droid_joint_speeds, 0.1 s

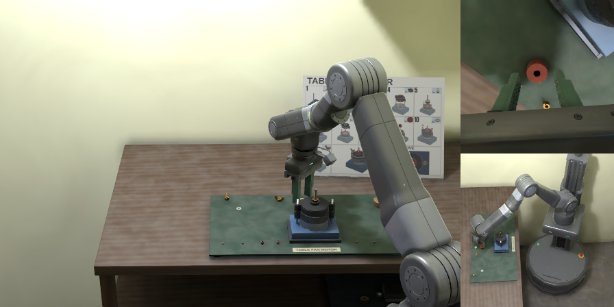R joints 42 53 66 0 60 -22, 462 -458 903, 0 0 -100, 34 94 0, 45. Torso joints 472. Camera 20 1298 1965, 31 -83 -46, -94 -35 0

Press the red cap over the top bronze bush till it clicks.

[0.00, 0.09, 0.03, 0.00, -0.11, 0.00, 0.59, 0.001]
